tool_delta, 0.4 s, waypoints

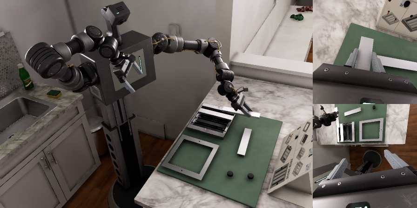R -161 673 1108, 43 90 8, -27 22 -94, 110. L 453 1084 1314, 65 69 -31, -43 0 -90, 39. Base. Camera 1184, -6 59 80, 100 10 0

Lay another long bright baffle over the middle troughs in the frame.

R500500500 L401548403495500505461 B500500500
